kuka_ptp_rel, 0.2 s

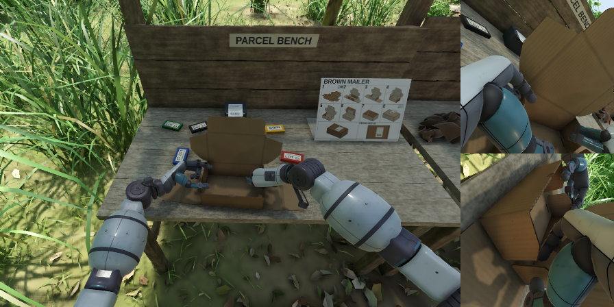R joints 30 38 -41 100 52 -43 -65, 668 -131 46, 61 -6 -79, 7 100 -2, 17, tips 24 32 133, 26 84 136, 9 55 93. L joints 17 15 -5 81 95 -53 -1, 658 95 81, -5 -98 -19, -100 5 0, 47, tips 21 -12 153, 21 -105 155, 9 -54 93. Torso joints 564. Base. Head 0 46. Camera 112 0 766, 70 0 -72, 0 -100 0

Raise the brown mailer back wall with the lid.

R: PTP_REL {A1 -0.06, A2 0.92, A3 0.58, A4 2.66, A5 -0.63, A6 -1.55, A7 1.93}
L: PTP_REL {A1 -0.06, A2 0.01, A3 0.02, A4 0.07, A5 0.01, A6 0.00, A7 0.00}
L: GRIP(52.6)
